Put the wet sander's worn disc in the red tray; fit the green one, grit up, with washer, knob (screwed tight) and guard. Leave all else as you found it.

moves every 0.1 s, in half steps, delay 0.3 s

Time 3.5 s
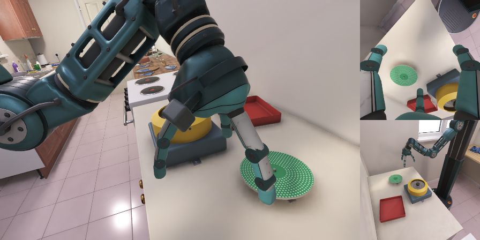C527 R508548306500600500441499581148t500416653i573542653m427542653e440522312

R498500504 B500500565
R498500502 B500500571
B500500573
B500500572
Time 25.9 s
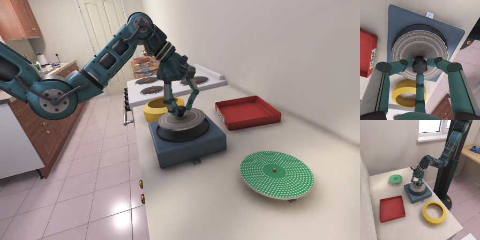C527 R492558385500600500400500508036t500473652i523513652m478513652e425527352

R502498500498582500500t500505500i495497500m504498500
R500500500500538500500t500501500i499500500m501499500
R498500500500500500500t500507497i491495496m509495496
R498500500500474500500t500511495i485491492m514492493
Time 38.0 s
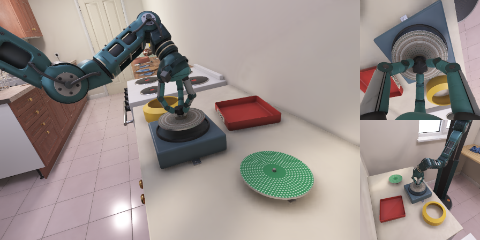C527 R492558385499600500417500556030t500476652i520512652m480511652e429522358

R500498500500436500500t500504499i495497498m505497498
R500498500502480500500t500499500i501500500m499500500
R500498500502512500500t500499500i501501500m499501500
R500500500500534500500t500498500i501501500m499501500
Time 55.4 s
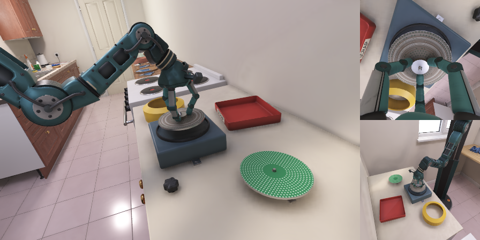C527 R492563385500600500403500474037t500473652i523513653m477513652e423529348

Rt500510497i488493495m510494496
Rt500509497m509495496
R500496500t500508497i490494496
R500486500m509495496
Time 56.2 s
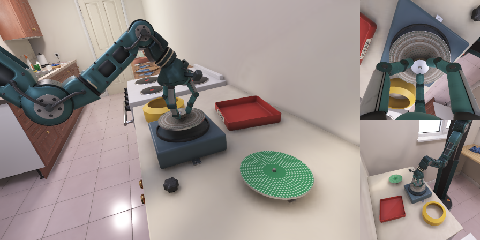C527 R492562385500600500403500474034t500474652i521512652m478512652e423529348

R507482478500532500500
R512490465500536500500
R516494453500536500500
R519498441498536500500
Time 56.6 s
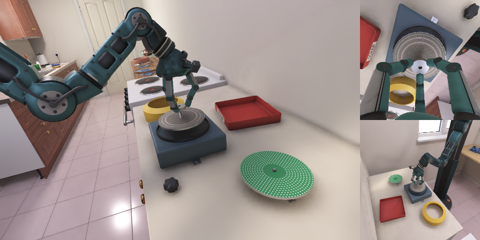C527 R493555384500600500401500484034t500474652i521512652m479512652e425528350

R522504431498536502500
R524508427500536500500
R524512427500536500500
R522520429500536500500
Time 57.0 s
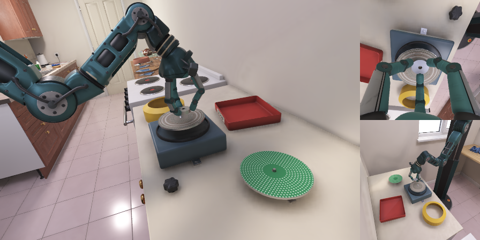C527 R496554373500600500401500512034t500474652i521512652m479512652e427527348

R524526431498536500500
R521534435498536500500
R519542439500536500500
R517550447500536500500
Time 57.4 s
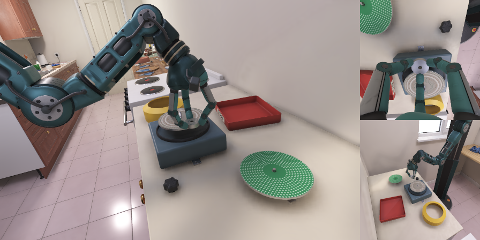C527 R501558357500600500408500538034t500474652i521512652m479512652e429528342

R514554459498536500500
R510556470498536498500t500508497i489493495m510494495
R507556478498536498500t500509496i488492494m512493494
R505552486500536500500t500511496i486491494m513492494
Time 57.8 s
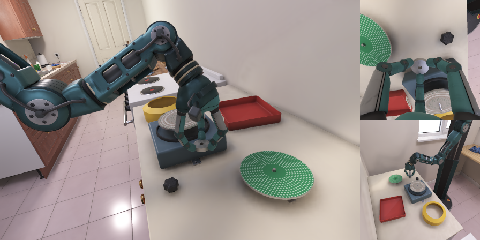C527 R505568344499600500421499562034t500474652i521512652m479512652e430528338

R502546492500536500500i486491494
R500540496500536500500i486491494
R500532498498532500500t500507498i491494496m508495497
R500526500500522500500i491494496
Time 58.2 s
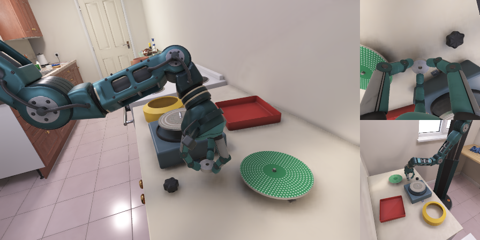C527 R507579340500600500441500581033t500475652i521512652m479512652e432526338

R500520502t500505498i493496497m506496497
R500512502t500502499i498499499m502499499
Rt500500499i501500500m500500499
Rt500499500m499500500
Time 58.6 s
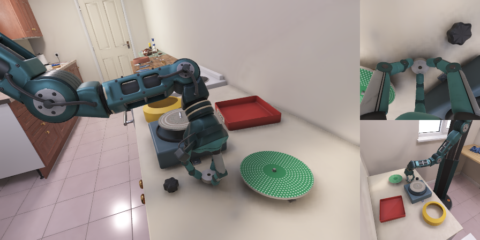C527 R507586339500600500459500591034t500474652i521512653m478512652e436524339

Rt500498500i501501500m499501500
Rt500498500i502501500m498501500
Rt500494500i507504500m494503500
Rt500494500m494504500
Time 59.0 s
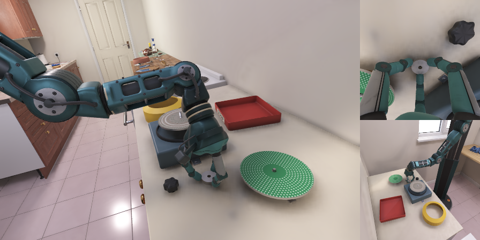C527 R507587340500600500458500591037t500473652i523513653m477513652e436524339

Rt500495500
hold
R500492500500498500500t500499500
R500476500500494500500
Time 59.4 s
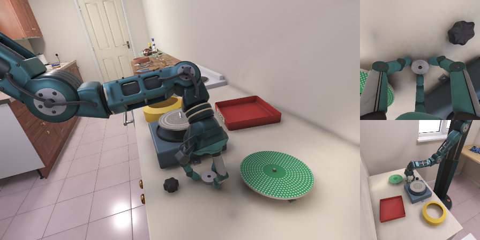C527 R507587340500600500458500591049t500467652i529517653m472516652e436524339

R498460500500486500500t500494500i505503499m495503500
R498448502500474500500t500489500i509505499m490506500
R498442506500468500500t500484500i514508500m486508500
R495440510500468500500t500483500i516509500m484509500
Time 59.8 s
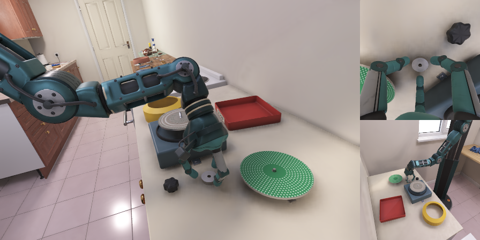C527 R507584340500600500455500589052t500465652i530517653m470517652e436524339

R495440518500468500500t500482500i516509500m484509500
R493442524500468500500t500482500i516509500m484509500
R490446532500468500500t500483500i516509500m484509500
R488450537500468500500t500485500i517510500m484510500
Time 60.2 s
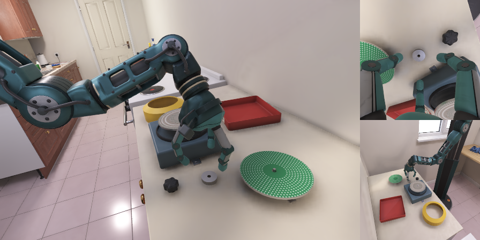C527 R506571341500600500436500577088t500447652i545526653m455526652e433526338

R486456545500468500500t500484500i516509499m484510499
R483464551500470500500t500483497i516509496m484509496
R481472555500470502500t500486497i511507496m488507496
R481478557500470502500t500490497
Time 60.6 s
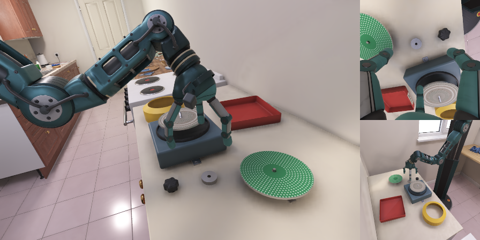C527 R504560348500600500419500559133t500426653i565538653m435537653e431527340

R483484559500470500500t500494497
R481490561502470500500t500497498
R479494561502470500500t500501499
R479498561500470500500
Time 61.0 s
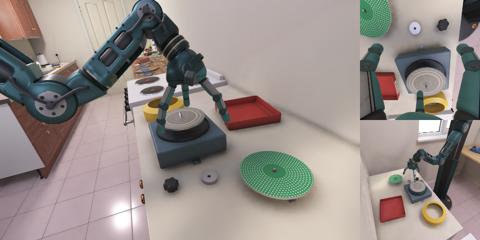C527 R500554361500600499408500539148t500409649i578545649m421545649e430526344

R481504559500468500500
R483512557502466500500
R483520549502464500500
R486528539500464500500
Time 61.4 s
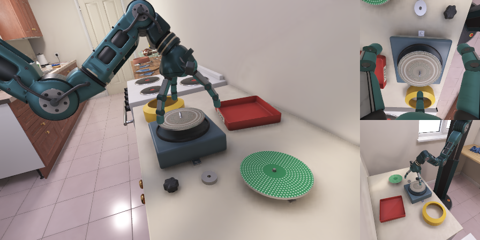C527 R496553374500600499401500517148t500409648i579545649m421546649e428526348

R491534526500464500500
R495538516502464500500
R498538506502472500500t500504503i495497503m506497503
R500532500
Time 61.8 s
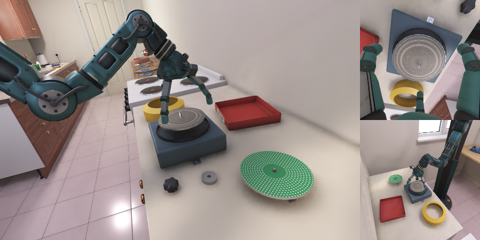C527 R493558384500600499401500490148t500409648i579545649m421546649e425528350

R500522500500498500500t500504503i495497503
R500510500t500503502i496498502m504498502
Rt500503501i496498501m503498501
Rt500504501m505497501
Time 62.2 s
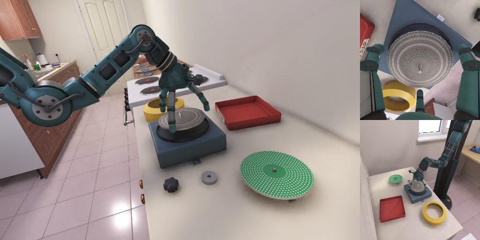C527 R492565385500600500403500474148t500412651i575543651m425543651e422529348

Rt500504500i496497500m505497500
Rt500504500i496498500m504498500
Ri499500500m501500500
Rt500506502i493496503m508496503
Rt500511504i485491505m516491505
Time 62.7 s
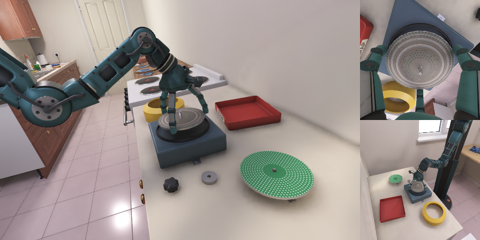C527 R492566385500600500403500474146t500417652i570540652m430540652e422530348

Rt500515505i479488505m521488505
hold
hold
R500500500
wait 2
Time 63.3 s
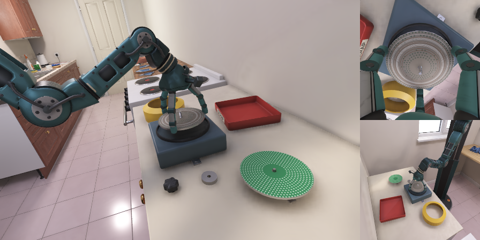C527 R492566385500600500403500474143t500419653i569540653m432539653e422530348

R500488500
R500476500
R502460500
R500448500500498500500
R500424506500494500500
R501406512500492500500
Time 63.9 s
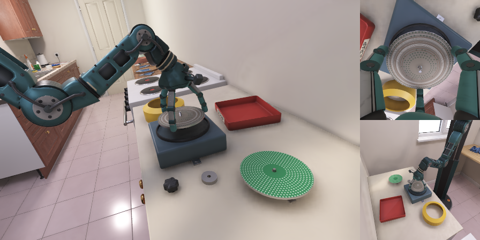C527 R492564385500600500403500474143t500419653i569540653m432539653e423529348

R505400524500492500500
R508404540500492502500
R509412559500490502500
R510424573500490500500
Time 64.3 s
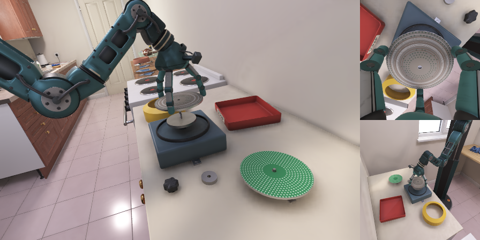C527 R493548386501600500404500471143t500419653i569540653m432539653e428525351

R514438585500492500500
R515452593500492500500
R515466597500492500500
R517474601502492498500
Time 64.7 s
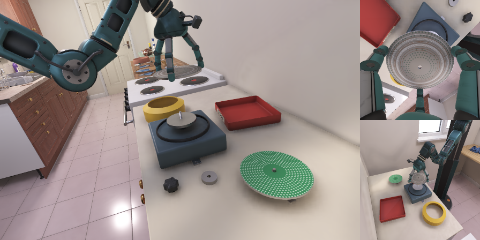C527 R495530398500600500407500464143t500419653i569540653m432539653e437514362

R517484597502492498500
R515492591502490498500
R512498577502490498500
R511502561502492498500
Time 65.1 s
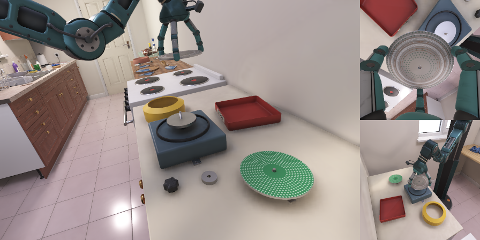C527 R498522419500600500409499459143t500419653i569540653m432539653e441499375

R508506542502492500500
R505510526502492500500
R503508512
hold
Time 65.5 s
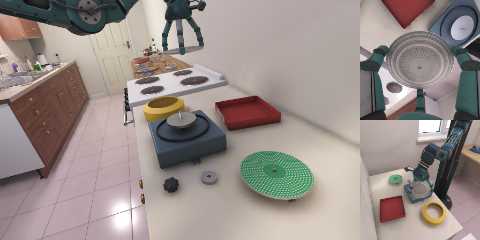C527 R501521436500600499412500452143t500419653i569540653m432539653e443486383

hold
hold
hold
hold
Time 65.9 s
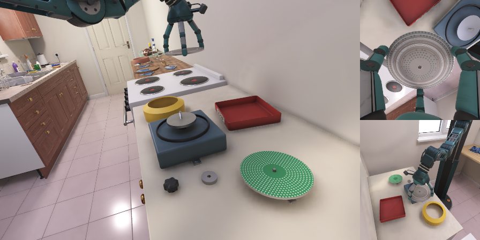C527 R502523440499600500414500449143t500419653i569540653m432539653e443482385

B503500495
B512500482
R502498500 B525499464
R508502502 B535498448
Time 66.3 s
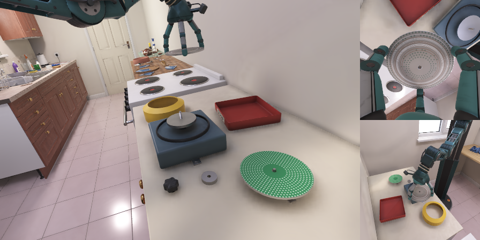C527 R502523440500600500414500449143t500419653i569540653m432539653e443482385

B541498440
B542498439
B538498444
R496494494 B529499456
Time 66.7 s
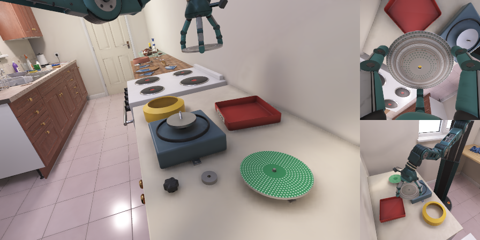C527 R523522433500600500408500460143t500419653i569540653m432539653e455483386

R490490491500500498500 B518499474
R488490495
R488492501
hold
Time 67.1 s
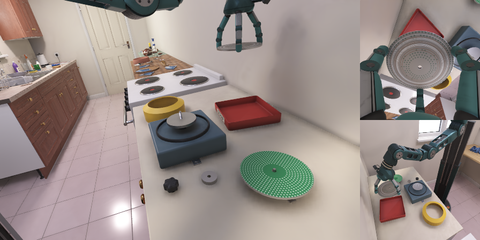C527 R550524423499600500403499474143t500419653i569540653m432539653e476482385

hold
hold
hold
R502500498
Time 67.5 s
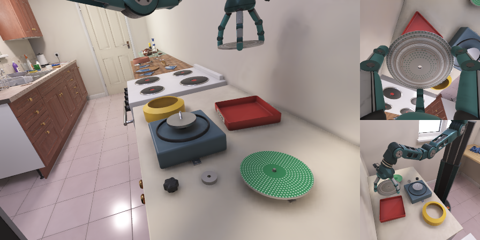C527 R549522422500600500403500475143t500419653i569540653m432539653e478483385

hold
Rt500513503m520488504
hold
R500500500
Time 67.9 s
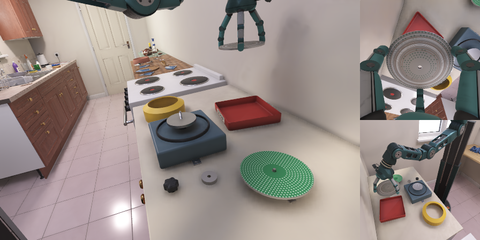C527 R550523422500600500403500475143t500419653i569540653m432539653e478483385

R502508500e500508500
R500518500e500518500
R498526500e500528500
R498534500e500536500
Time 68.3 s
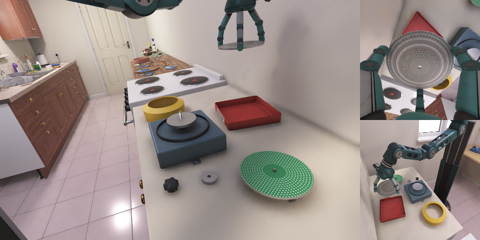C527 R550523422500600500403500475143t500419653i569540653m432539653e478483385

R498546500e500544500
R500548500e500544500
R500546500e500542500
R500538500e500538500
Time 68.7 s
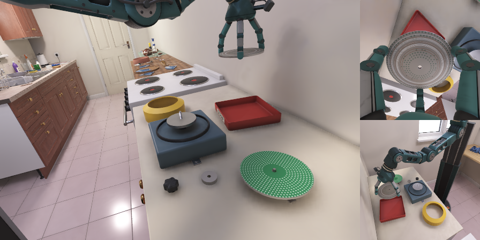C527 R550530422500600500403500475143t500419653i569540653m432539653e478489385

R500532498e500536500
R500532500e500538500
R498538500e500542500
R498542500e500542500
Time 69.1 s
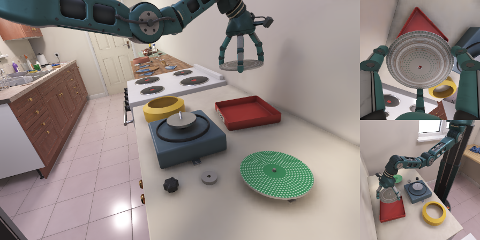C527 R550540422500600500403500475143t500419653i569540653m432539653e477498385

R500538500e500540500
R500538500e500540500
R500540500e500540500
R498540500e500542500
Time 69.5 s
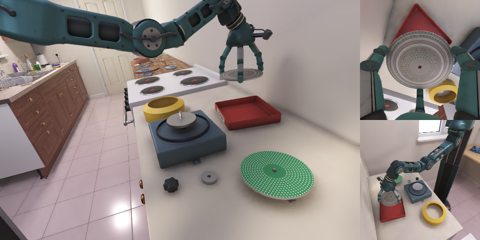C527 R550549422500600500403500475143t500419653i569540653m432539653e477507385

R498538500e500542500
R500538500e500540500
R500538500e500540500
R500540498e500542500
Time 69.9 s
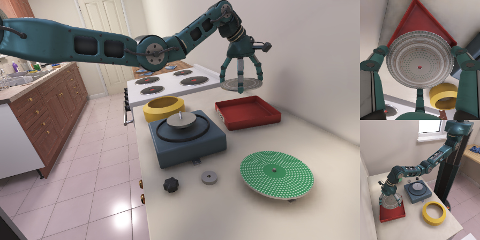C527 R550558422500600500403500475143t500419653i569540653m432539653e477516385

R500540498e500542500
R500540500e500542500
R498534500e502540500
R498524500e502534502
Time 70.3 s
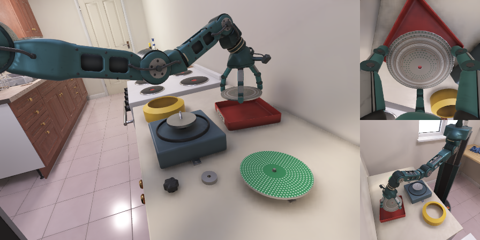C527 R550566422500600500403500475143t500419653i569540653m432539653e477525385

R500512500e500520500
hold
hold
hold
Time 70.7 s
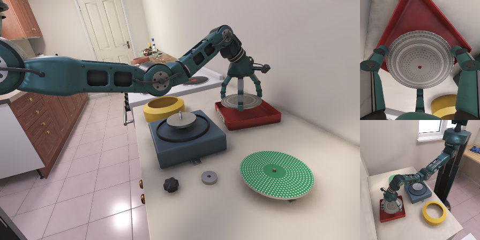C527 R550574422500600500403500475143t500419653i569540653m432539653e478534385

Ri480488504m520487504
hold
R500504500i480488504m520487504
R504516498i480488504m520487504
R506530498i480488504m520487504
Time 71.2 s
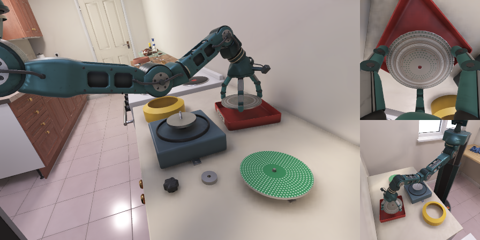C527 R550574422500600500403500475143t500419653i569540653m432539653e478534385

R504542498i480488504m520487504
R500546498i480488504m520487504
R500536500i480488504m520487504
R500524500t500508502i487492503m513492503
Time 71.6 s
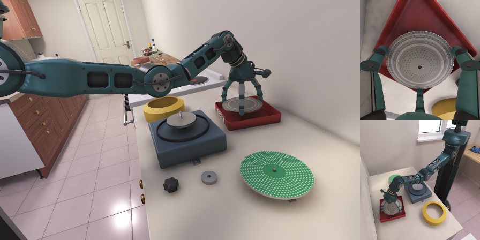C527 R550578422500600500403500475143t500419653i569540653m432539653e478534385

Rt500502501i497498501m503498501
Rt500499500i501500500m499500500
R500498500t500499500i501501500m499501500
Rt500498500i502501500m499501500
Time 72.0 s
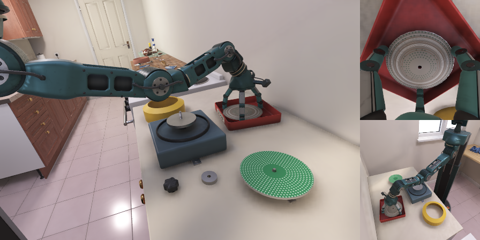C527 R551586422500600500403500475143t500418653i569540653m432539653e477537384

Rt500497499i502501500m498501500
Rt500496498i504502498m495503498
Ri504502498m495503498
hold
R498502500
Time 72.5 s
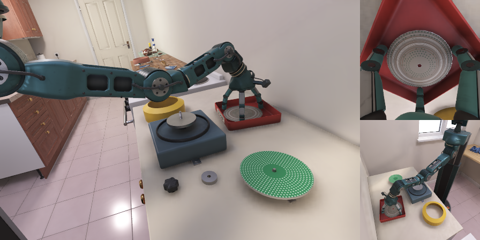C527 R551586422500600500403500475148t500416653i571541653m430541653e477537384

hold
hold
hold
hold
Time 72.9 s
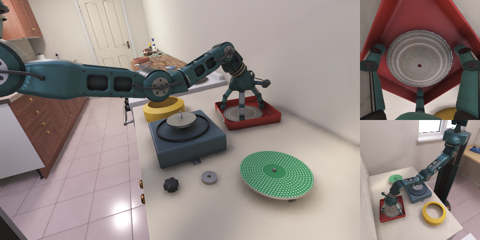C527 R551586422500600500403500475148t500413651i575543651m425543651e477538384

R500492500e500492500
R500482500e500482500
R500470500e500470500
R500462500e500462500
R500454500e500458500
R500450500e500458500
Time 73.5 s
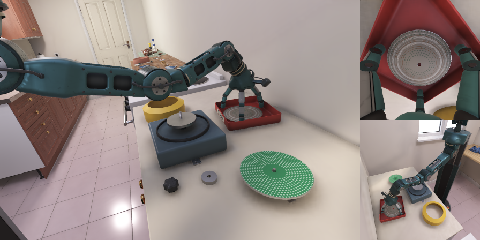C527 R550585422500600500403500475148t500413651i575543651m425543651e477536384

R500454500e500460500
R500462500e500462500
R500464500e500462500
R500462500e500462500
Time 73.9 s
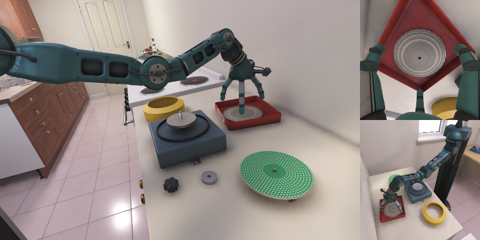C527 R551575422500600500403500475148t500413651i575543651m425543651e477527384

R500464500e500464500
R498464500e500466500
R498464500e500464500
R500460500e500460500
